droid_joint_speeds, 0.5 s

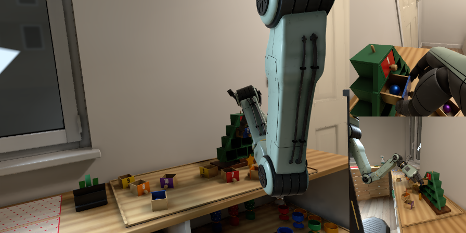R joints 84 9 120 -20 -81 73, 98 -591 181, 32 -55 -77, -86 -51 0, 29, tips 19 23 149, 19 89 150, 8 54 76, -13 52 68. Torso joints 618. Base. Camera 256 514 391, 15 -98 -10, -99 -14 -10

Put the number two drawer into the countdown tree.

[-0.05, 0.10, -0.15, -0.04, 0.03, 0.06, 0.88, 0.000, 0.000, 0.000, 0.000, 0.000, 0.000, 0.000, 0.000, 0.000, 0.000, 0.000, 0.000, 0.000, 0.000, 0.000, 0.000]
